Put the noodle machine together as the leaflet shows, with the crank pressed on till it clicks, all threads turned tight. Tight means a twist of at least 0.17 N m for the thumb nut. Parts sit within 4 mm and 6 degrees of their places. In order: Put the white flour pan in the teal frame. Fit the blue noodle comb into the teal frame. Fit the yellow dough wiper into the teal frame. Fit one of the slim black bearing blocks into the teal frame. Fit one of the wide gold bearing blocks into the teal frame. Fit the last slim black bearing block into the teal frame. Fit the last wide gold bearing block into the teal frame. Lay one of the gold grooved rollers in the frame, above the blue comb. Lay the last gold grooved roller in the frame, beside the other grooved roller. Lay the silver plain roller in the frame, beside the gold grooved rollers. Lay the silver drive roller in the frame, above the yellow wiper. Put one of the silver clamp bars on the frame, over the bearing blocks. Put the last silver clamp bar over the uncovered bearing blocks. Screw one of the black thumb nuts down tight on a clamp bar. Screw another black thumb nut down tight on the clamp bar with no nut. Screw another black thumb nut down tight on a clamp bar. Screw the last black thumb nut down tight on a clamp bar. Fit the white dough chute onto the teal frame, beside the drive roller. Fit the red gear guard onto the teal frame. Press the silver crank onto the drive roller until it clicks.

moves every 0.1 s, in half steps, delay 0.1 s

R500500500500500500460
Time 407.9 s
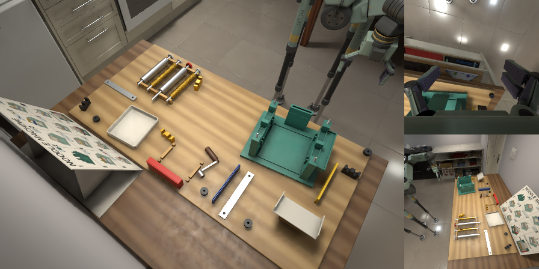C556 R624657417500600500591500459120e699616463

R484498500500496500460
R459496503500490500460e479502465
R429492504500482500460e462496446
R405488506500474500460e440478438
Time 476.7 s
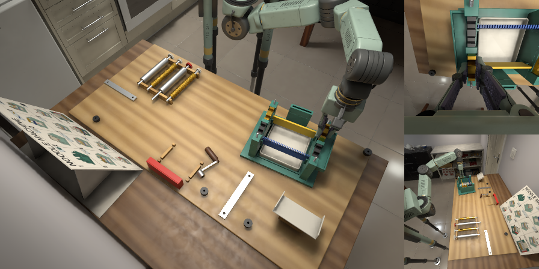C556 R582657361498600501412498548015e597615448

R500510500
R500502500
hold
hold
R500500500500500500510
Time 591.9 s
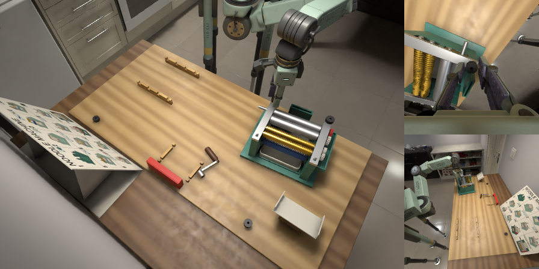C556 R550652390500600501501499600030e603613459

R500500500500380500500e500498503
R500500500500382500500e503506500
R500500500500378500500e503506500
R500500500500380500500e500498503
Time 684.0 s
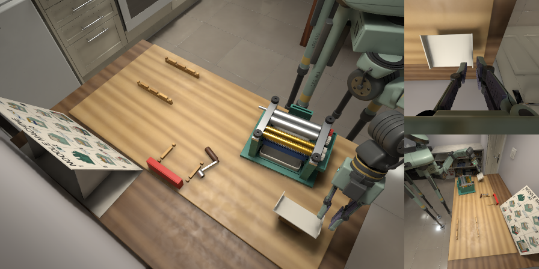C556 R568656299472588463579499439020e670629331

hold
hold
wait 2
R499530502
R499556502501500498500
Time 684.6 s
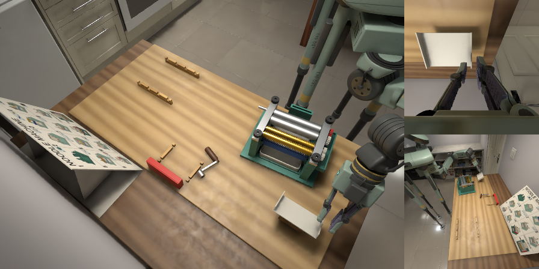C556 R568657298471588462580500440020e671630331

R500554500
R500536500
R500518503
R500506500
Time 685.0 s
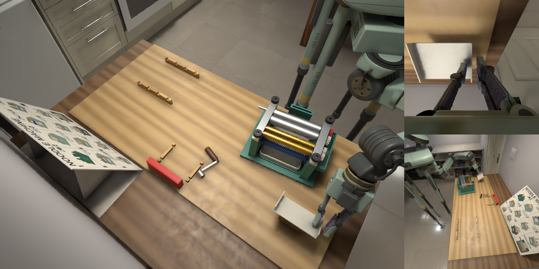C556 R568667298472588462580500440020e672635331

hold
R500500500500500500480
hold
hold
hold
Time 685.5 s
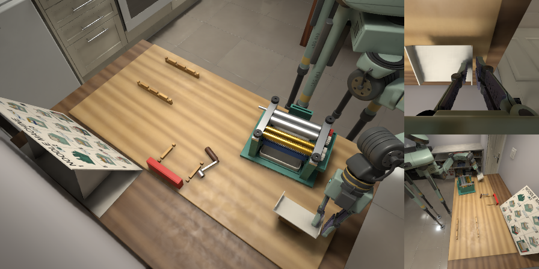C556 R568668298472588462580500440017e673635331

hold
hold
hold
hold
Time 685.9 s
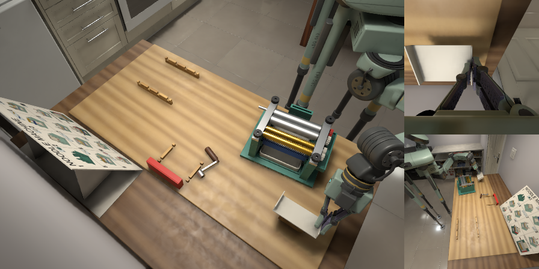C556 R568668298472588462580500440002e673635331

hold
hold
R500474500
R501446506504496501500
R496426530516472505500
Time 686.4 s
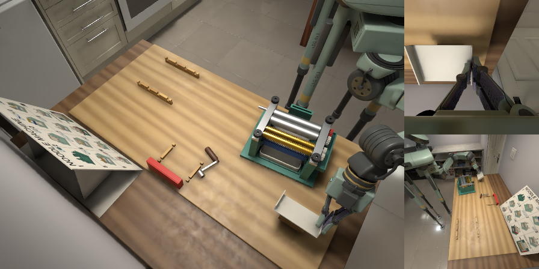C556 R568664298472588463580500440002e672634331

R492422558528448510500
R489422574537432512500
R490426582540422512500
R489430584538418507500
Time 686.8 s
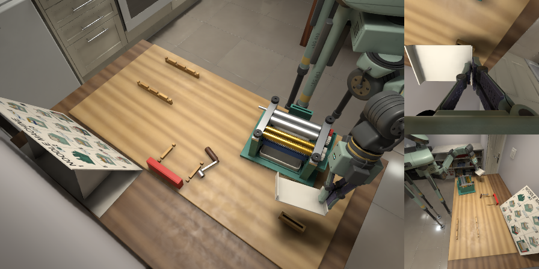C556 R567647311479594472596516479002e666622332

R489432584537416505500
R489430586537414502500e449444512
R489432586532414498500e447456508
R489442584531414494500e444464506
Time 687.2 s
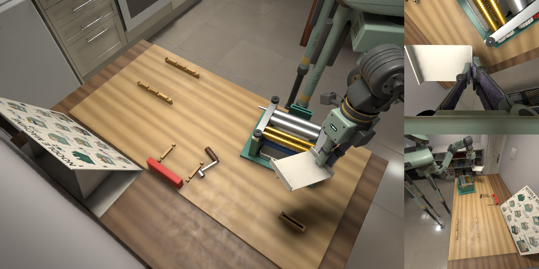C556 R564634327487598486592517536002e656607335

R490454585529412490500e446476503
R490468585526412487500e447486498
R489478584524414483500e455482505
R489484584521416481500e458484504
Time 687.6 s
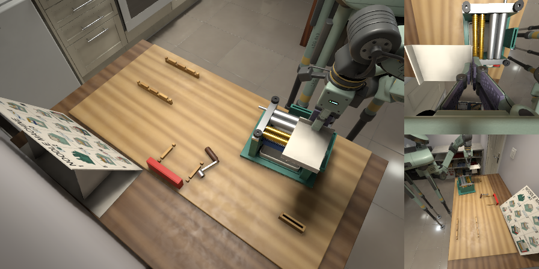C556 R562624345498600502550499586002e645601336

R490486585519414477500e456494497
R490492582516416474500e454502493
R487500582514414470500e457504493
R489510584512414466500e460504496
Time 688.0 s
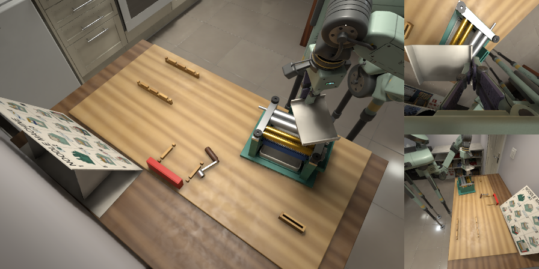C556 R560621366510597520480482596002e635598336

R490518582511418465500e467504496
R490526582507422462500e468506498
R489536574506428461500e468518489
R491552555504446470500e467542474
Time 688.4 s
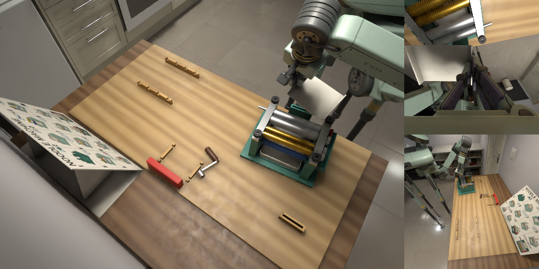C556 R558624382519592534430488571002e627599336

R496564530504468483500e473560463
R497558513501486493500e481560466
R499542504e489542478
R500520500500500500500
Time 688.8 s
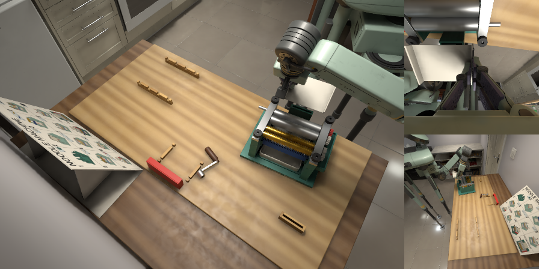C556 R556637390523588541413500548002e621609330

hold
hold
R500500500
hold
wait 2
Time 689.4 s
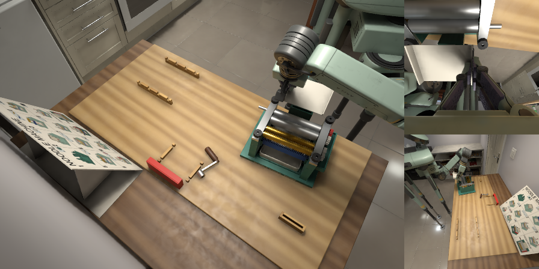C556 R557639390523588541413500548002e621612328

R496506502492500494500e477500502
R492510504486500489500e458506502
R493514505e466508501
R497512503496500499500e487508500
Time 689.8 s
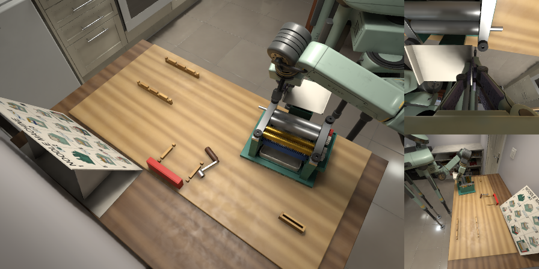C556 R556640390526589537413506548002e616612329

R500506500e498504499
R499502502502500501500e501502498
R500502500503500503500
R501504498503500505500
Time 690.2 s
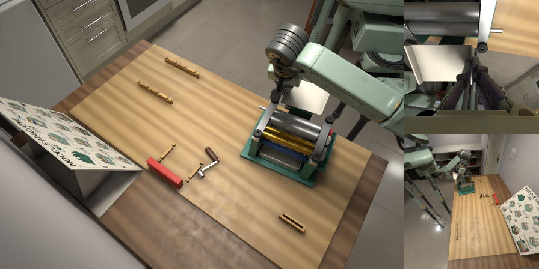C556 R555642391527590536413507548002e615613328

R501504498
R500502500
hold
hold
R501506498502500504500
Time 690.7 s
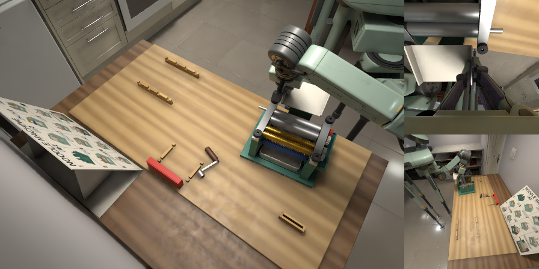C556 R556642391525590537413504548002e616615328

R504512498503500505500
R504516498503500505500
R501516498
R501512498
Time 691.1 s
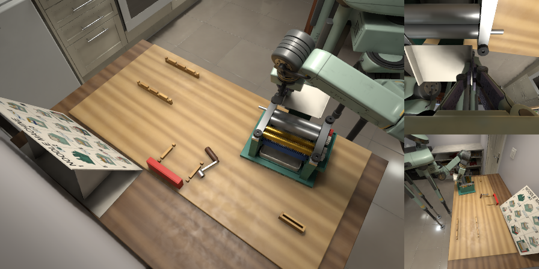C556 R556644390522590538413501549002e619617326

R500510500
R500506500
hold
hold
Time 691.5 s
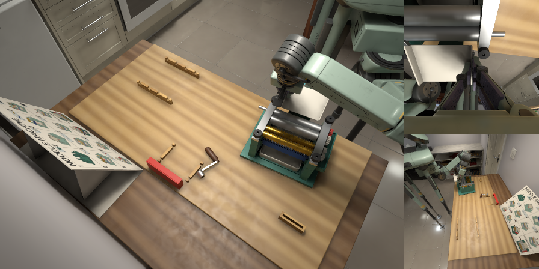C556 R556646390522590538413501549002e619618326

R500502500500500500510
R500502500500500500508
hold
hold
hold
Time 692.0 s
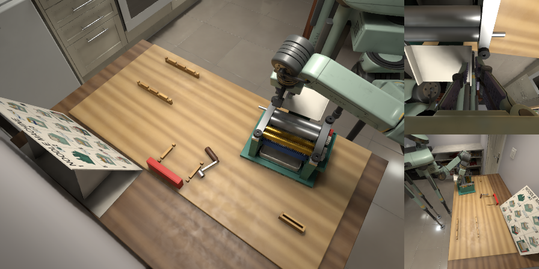C556 R556647390522590538413501549016e619618326

hold
hold
hold
hold
R500474500
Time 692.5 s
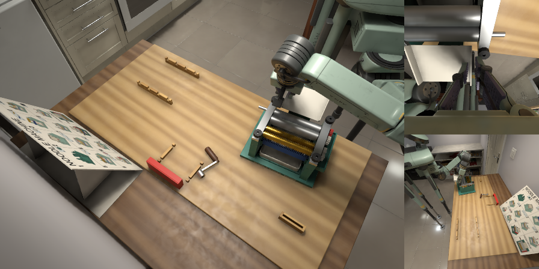C556 R556647390522590538413501549014e619618326

R503448497499502502524
R509432479498510506500
R518436455500522510500
R530458422500538518500
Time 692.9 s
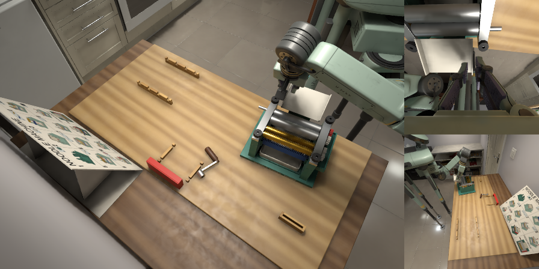C556 R557637389521590537414499551019e619614327

R542490395498550524500e557526484
R549504380497558526500e598488503
R549504380496560527500e615458524
R549504380493560525500e607456533
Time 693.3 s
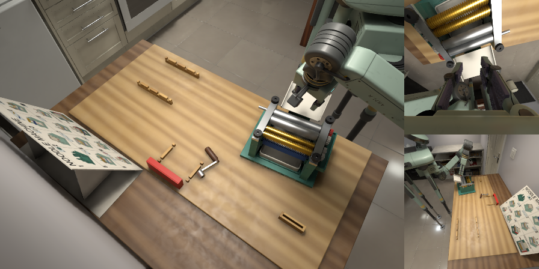C556 R565632368517594530437487577038e632616326

R548506377492562522500e593466534
R550506378492562519500e577476532
R550504378492562519500e567488526
R548504377490562518500e555498519
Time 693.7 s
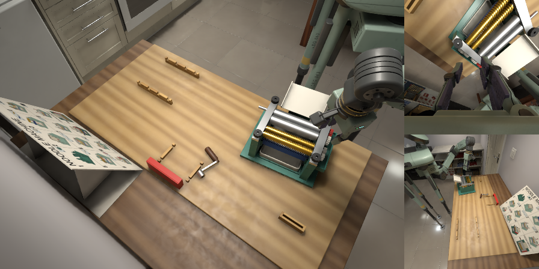C556 R576633342511597520480483596038e652609332

R547506379489562517500e544506513
R546506383486560514500e535512508
R544504389487558513500e527518501
R538504402488552508500e518520497
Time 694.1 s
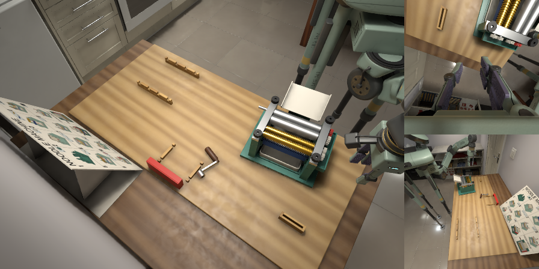C556 R586634316505599509527490596038e662610335

R533506418489542507500e514518496
R522504441491530505500e510512498
R514502460493520502500e507500503
R506502479494510501500e503494505
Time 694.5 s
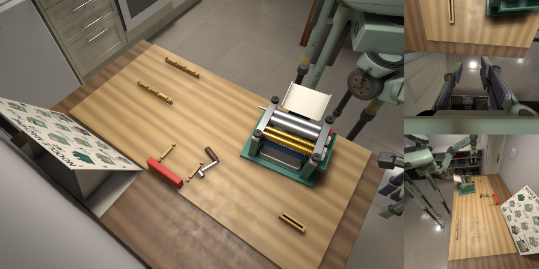C556 R593635299500600502556498583038e665614335

R503502493497504500500e502496504
hold
hold
hold
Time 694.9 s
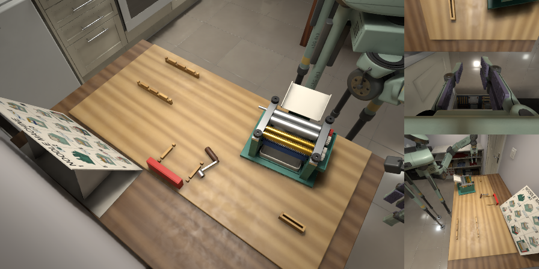C556 R594635296500600500560500580038e665613335

B499498500
B497495500
B496491500
B494488500
B492485500
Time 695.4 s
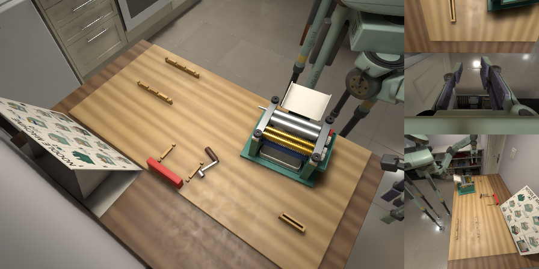C556 R593635297500600500560500580038e664613337

B490481500
R499498502 B489478500
B488475500
B486472500
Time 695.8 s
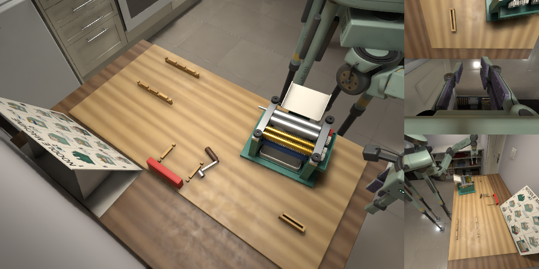C556 R586635303500600500560500580038e657613342

B484469501
B483467501
B482465500
B481463500
